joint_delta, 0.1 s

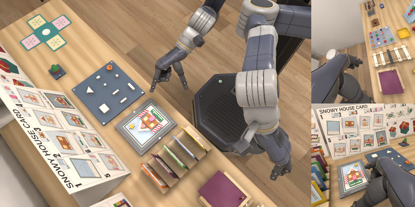R joints 60 13 -76 127 -7 -80 75, 475 -145 125, 44 46 -77, 74 -68 2, 71, tips 15 -12 123, 15 105 124, 6 43 74, -10 40 66, -22 39 60. L joints -46 95 68 69 -113 -97 76, 554 195 276, 19 -12 -98, 20 -97 16, 96, tips 15 12 123, 21 -106 124, 4 -106 125, -13 -107 122, -28 -104 102. Torso joints 561. Camera 812 142 922, -30 -32 -90, -68 73 -3

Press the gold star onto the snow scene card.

R534439476514462516486499t500500501i500500500m500500500r500500500l500500500 L501500500498500500501500
